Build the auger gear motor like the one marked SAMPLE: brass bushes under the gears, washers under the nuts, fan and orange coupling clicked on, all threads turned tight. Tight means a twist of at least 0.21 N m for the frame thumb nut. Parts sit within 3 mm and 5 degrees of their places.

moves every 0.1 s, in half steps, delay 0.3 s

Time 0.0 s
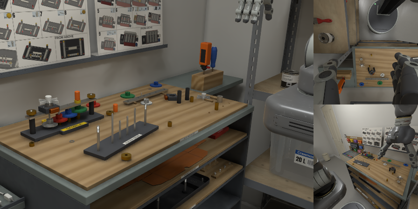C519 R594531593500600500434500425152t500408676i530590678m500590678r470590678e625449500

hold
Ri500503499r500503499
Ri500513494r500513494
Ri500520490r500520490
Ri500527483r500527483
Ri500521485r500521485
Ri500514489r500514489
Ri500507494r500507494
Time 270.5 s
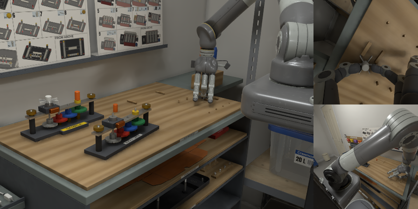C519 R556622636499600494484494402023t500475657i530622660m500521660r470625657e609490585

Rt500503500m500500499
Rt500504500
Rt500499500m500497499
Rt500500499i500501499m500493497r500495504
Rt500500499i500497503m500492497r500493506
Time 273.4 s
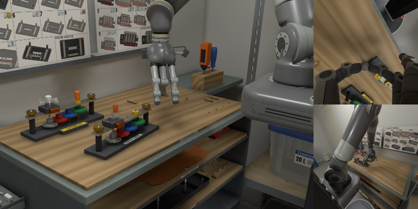C519 R504596554502600494522494403016t500477658i530600674m500516660r470601674e581465558

R433484396498484499500
R433488396499482502500
R435490397499482502500
R442494406499484502500
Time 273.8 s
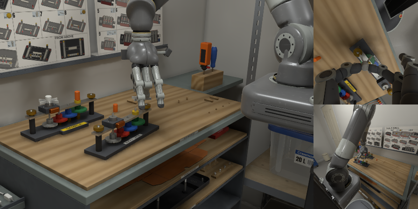C519 R489593531503600494534493406016t500477658i530600674m500516660r470601674e568467553

R449500420499486502500
R466506447499488502500
R480508470
R491506490500498500500
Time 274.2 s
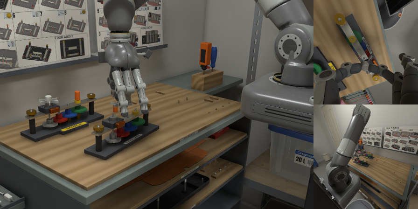C519 R474591507504600495547494412016t500477658i530600674m500516660r470601674e550472546

hold
R502500501
R502500501499500502500
hold
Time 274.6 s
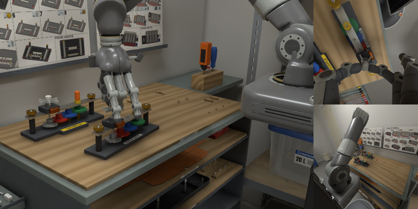C519 R471592503504600495550494413016t500477658i530600674m500516660r470601674e546474544

Rt500504498m500497499
hold
R500502500504498502500
R501508498506498502500
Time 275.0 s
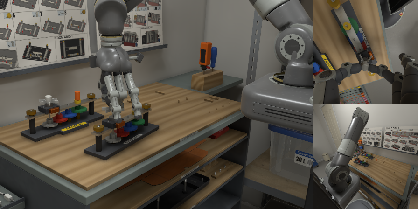C519 R471592503503600495550494413016t500477658i530600674m500516660r470601674e546474544

R501512498506498502500
R501512498506500502500
R500510500e497504503
R500510500
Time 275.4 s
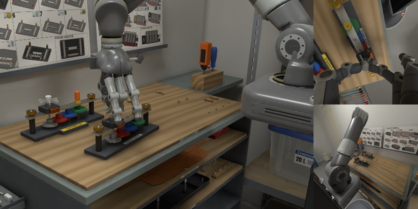C519 R471594503502600497551497414016t500478657i530600674m500517660r470601674e546474543

hold
hold
hold
Rt500507496i500504498m500488494r500503498
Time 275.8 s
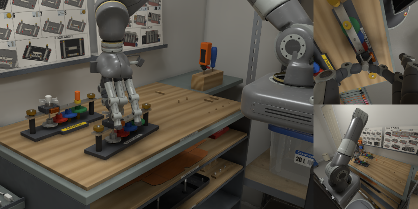C519 R471596503501600499551499414016t500478657i530600674m500517660r470601674e544475543

Rt500514492m500477487r500504498
Rt500520488i500501500m500469479r500501499
R502502501i500496502r500497501
R502508501t500521488i500494503m500469479r500495502
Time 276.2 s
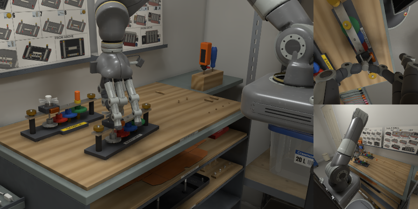C519 R471596503501600499551499414014t500479657i530602673m500516660r470602673e544475543

R500514500r500494503
R500518500i500496502
R500524500
R500530500500500500500t500520489m500468478r500498501
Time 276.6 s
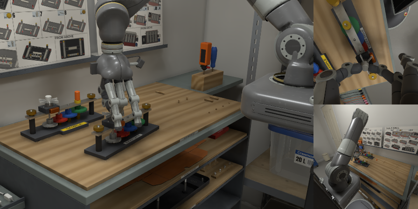C519 R471597503501600499551499414013t500479656i530598675m500516659r470599674e544475543

R500536500
hold
hold
R501522498t500519492i500498501m500469482r500499500
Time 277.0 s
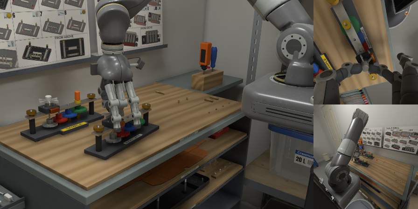C519 R471597503500600499551499414013t500479655i530596676m500516658r470595676e544476543

R501512498t500515494i500496501m500474486r500497501
R501504498t500512496i500495502m500478490r500495502
R501496498t500509497i500494502m500484493r500494502
R500492500t500506499m500489496
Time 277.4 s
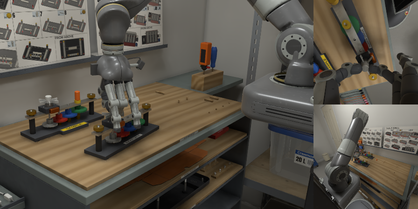C519 R471597503500600499551499414013t500479656i530595676m500516658r470594676e544476543

R500490500t500504499i500499500m500492497r500500501
Rt500504499i500503499m500494497r500503499
R500494500t500503498i500507498m500494497r500506498
Ri500510496m500495497r500509496
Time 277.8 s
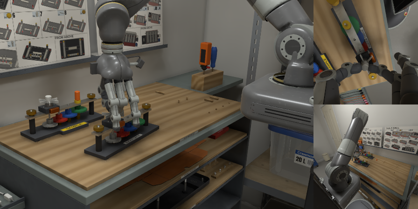C519 R471597503501600499551499414014t500478658i530589678m500516660r470589678e544475543

Rt500503499i500511495m500496498r500511494
Rt500502500i500507496m500497499r500507496
Rt500501500i500498501m500499500r500498501
Rt500499500i500493503m500501500r500493504
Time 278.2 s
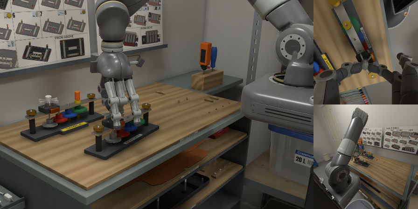C519 R471596503501600499551499414014t500478658i530599675m500516660r470598675e545475543

Rt500497500m500502500
Rt500496500i500496502m500504500r500496502
Rt500495500m500505500
Ri500513493m500507500r500514492
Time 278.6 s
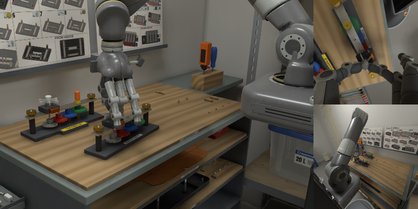C519 R471595503501600499551499414016t500477658i530596676m500517661r470595676e545475543

Rt500498500i500517491r500522487
Ri500517490m500503499r500523486
Ri500516489r500517488
R500498500i500514490r500510492
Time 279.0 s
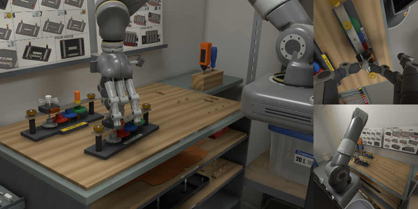C519 R471596503501600499551499414026t500473658i530601673m500523661r470601673e545475543

R501488503i500510492
R501478509r500503497
R497474533
R495476563498502499500i500501499
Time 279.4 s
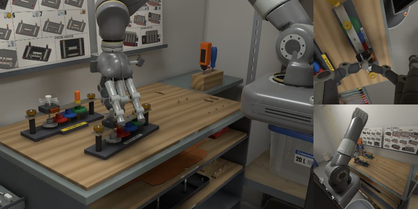C519 R471595503501600499551499414028t500473658i530621660m500524660r470622659e545475543

R492488592498504499500i500501499
R491500609498506499500r500501500
R491512615499506497500
R489518615499506497500
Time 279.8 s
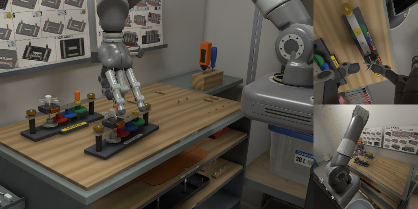C519 R470590513501600499550498413029t500473658i530624657m500525660r470624657e549473545

R490526613498506499500
R490530611498506499500e505538550
R490534611498508499500
R490536611498508499500
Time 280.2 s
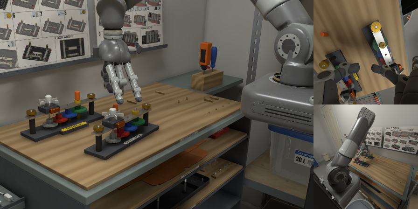C519 R468593538502600497546496411029t500473658i530625657m500524660r470625657e552476554

R492540607500506500500
R490544602500506500500
R491546589500506500500
R494542571500504500500
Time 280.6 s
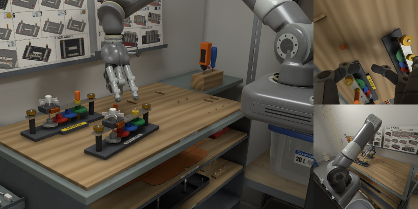C519 R466602566503600494541494409029t500473658i530625657m500524660r470625657e552488567

R497532544
R500522522501502503500
R500512506
hold
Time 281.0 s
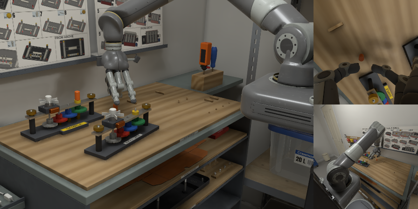C519 R464611582504600493538492408029t500473658i530625657m500524660r470625657e550498572

hold
hold
hold
R500512500t500501500
